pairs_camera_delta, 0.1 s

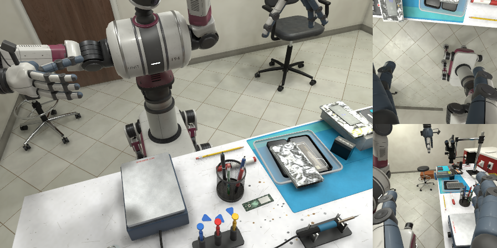R -278 -129 638, 97 -17 18, 25 61 -75, 126, tips 0 -75 145, 23 74 147, 0 74 147, -23 74 147. L 305 -287 758, 8 75 66, -96 23 -15, 126, tips 0 76 145, 23 -99 132, 0 -74 147, -23 -99 132. Camera 670, -8 -75 -66

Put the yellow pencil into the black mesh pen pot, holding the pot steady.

R: position x=+0 y=+0 z=+0 thumb thumb_x=+0 thumb_y=+1 thumb_z=+0 index index_x=+0 index_y=-1 index_z=+0 middle middle_x=+0 middle_y=-1 middle_z=+0 ring ring_x=+0 ring_y=-1 ring_z=+0 | L: thumb thumb_x=+0 thumb_y=-1 thumb_z=+0 index index_x=+0 index_y=-3 index_z=-2 middle middle_x=+0 middle_y=+1 middle_z=+0 ring ring_x=+0 ring_y=-3 ring_z=-2
